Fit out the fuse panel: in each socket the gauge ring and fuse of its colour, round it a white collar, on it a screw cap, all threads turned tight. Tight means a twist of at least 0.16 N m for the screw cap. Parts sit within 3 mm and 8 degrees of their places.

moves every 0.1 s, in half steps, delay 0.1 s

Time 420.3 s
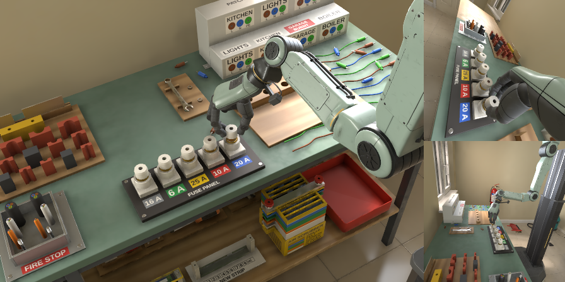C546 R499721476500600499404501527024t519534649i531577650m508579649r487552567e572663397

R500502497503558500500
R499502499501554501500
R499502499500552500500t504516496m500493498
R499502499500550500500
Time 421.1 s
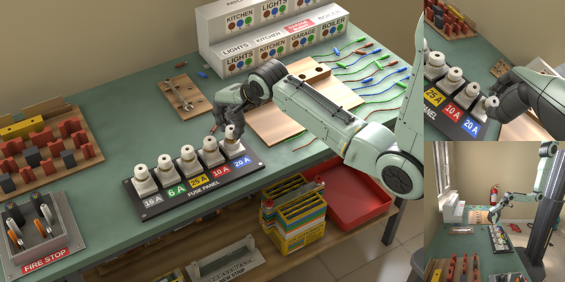C546 R499721476500600500453500588025t520534649i531578650m508578650r487552567e577664391

R499502499500554500500
R499502499500556500500
R497502500500560500500
R497502500500566497500
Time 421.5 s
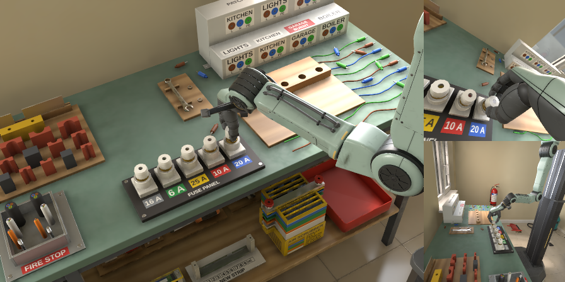C546 R499721476499600500492500600025t520534649i531578650m508578650r487552567e573663394

R497502500500572497500
R497502500500576500500
R499502501500580500500
R499500501499578499500
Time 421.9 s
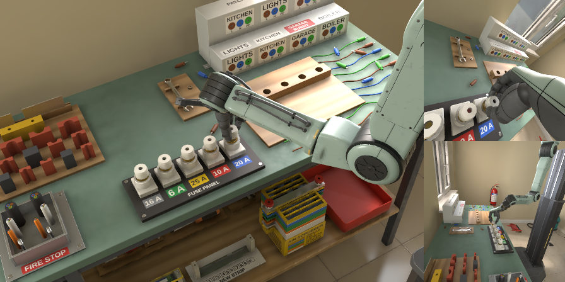C546 R498721476499600500546500589025t520534649i531578650m508578650r487552567e559662402

R499500501499564499500
R499500501499542499500
R499500501499520499500
hold
